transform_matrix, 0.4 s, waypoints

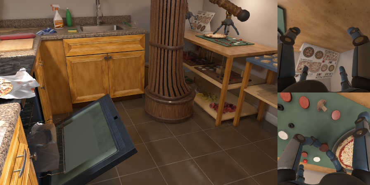R 639 -255 876, 0 0 -100, 77 63 0, 28, tips 0 -23 163, 135 0 167, 0 25 163, -136 0 165. L 687 301 946, 58 10 -81, -69 60 -41, 195, tips 0 110 179, 110 0 179, 0 -110 179, -110 0 179. Base. Camera -1848 -1466 1353, 61 66 -43, 74 -68 0
right matrix: -0.635 0.773 -0.002 0.639 0.773 0.635 0.000 -0.255 0.002 -0.001 -1.000 0.876; gripper: 0.028; thumb: 0.000 -0.023 0.163; index: 0.135 0.000 0.167; middle: 0.000 0.025 0.163; ring: -0.136 0.000 0.165
left matrix: -0.442 -0.685 0.579 0.687 -0.794 0.599 0.103 0.301 -0.417 -0.414 -0.809 0.946; gripper: 0.195; thumb: 0.000 0.110 0.179; index: 0.110 0.000 0.179; middle: 0.000 -0.110 0.179; ring: -0.110 0.000 0.179
base: 0.000 0.000 0.000

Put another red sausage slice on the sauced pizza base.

right matrix: -0.635 0.772 0.001 0.750 0.772 0.635 0.001 -0.175 0.000 0.001 -1.000 0.875; gripper: 0.014; thumb: 0.000 -0.021 0.162; index: 0.141 0.000 0.162; middle: 0.000 0.022 0.162
left matrix: -0.443 -0.685 0.578 0.687 -0.794 0.599 0.102 0.302 -0.416 -0.414 -0.809 0.946
